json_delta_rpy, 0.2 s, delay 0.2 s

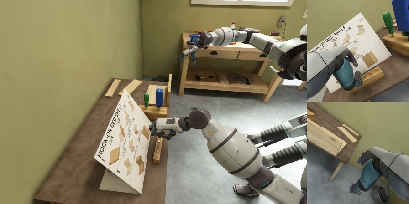R 682 -469 165, 1 0 -100, 100 0 1, 90, tips 21 3 153, 30 113 155, 6 113 154. L 843 287 98, 26 -1 -96, -96 3 -26, 9, tips 24 -37 133, 26 -79 135, 8 -54 93. Base. Camera 812 788 727, 10 -78 -62, -99 -13 1

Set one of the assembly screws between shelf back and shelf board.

{"right": {"grip": 0.76}, "left": {"position": {"x": -0.1, "y": -0.1, "z": -2.4}}}
